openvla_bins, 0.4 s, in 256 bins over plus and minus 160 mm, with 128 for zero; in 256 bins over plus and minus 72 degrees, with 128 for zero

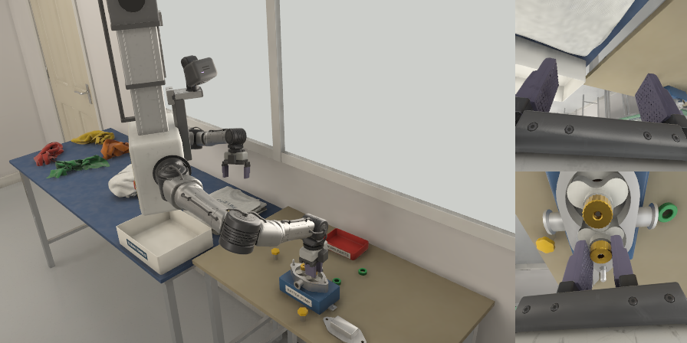R 191 335 1663, 6 89 44, 64 -37 67, 25. L -96 16 2185, 0 99 12, 91 5 -42, 94. Base. Camera 1173, -6 -89 -45

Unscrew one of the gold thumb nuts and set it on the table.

128 128 128 127 111 119 34 128 128 128 128 128 128 255 128 128 128
